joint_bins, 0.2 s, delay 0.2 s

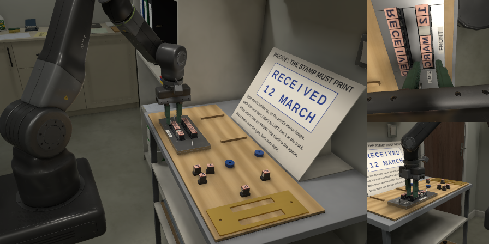R joints -32 39 96 0 44 127, 476 182 54, 0 0 -100, -99 10 0, 27. Torso joints 485. Base. Camera 108 -727 554, 36 81 -46, 91 -41 0

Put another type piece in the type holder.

141 124 134 128 126 121 63 128 128 128 128
